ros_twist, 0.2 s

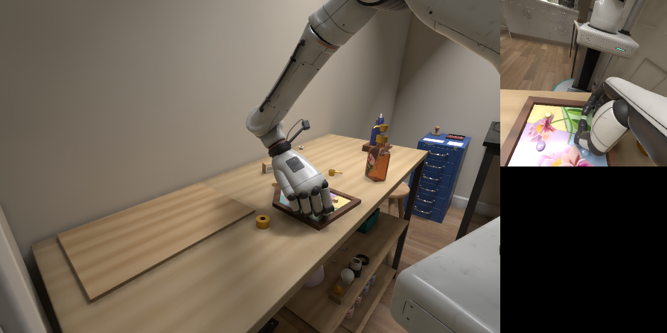R 512 1 5, -4 -34 -94, -99 13 0, 2, tips 24 47 154, 26 79 156, 9 63 96, -14 59 86, -30 57 78. Base. Camera 48 454 387, 83 -43 -36, -47 -88 -1

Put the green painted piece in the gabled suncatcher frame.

twist: {linear: {x: 0.004, y: -0.001, z: -0.003}, angular: {x: 0.00, y: 0.00, z: 0.00}}
gripper: {position: 0.000}
thumb: {thumb_x: 0.000, thumb_y: 0.000, thumb_z: 0.000}
index: {index_x: 0.000, index_y: 0.000, index_z: 0.000}
middle: {middle_x: 0.000, middle_y: 0.000, middle_z: 0.000}
ring: {ring_x: 0.000, ring_y: 0.000, ring_z: 0.000}
little: {little_x: 0.000, little_y: 0.000, little_z: 0.000}
cmd_vel: {linear: {x: 0.000, y: 0.000}, angular: {z: 0.00}}
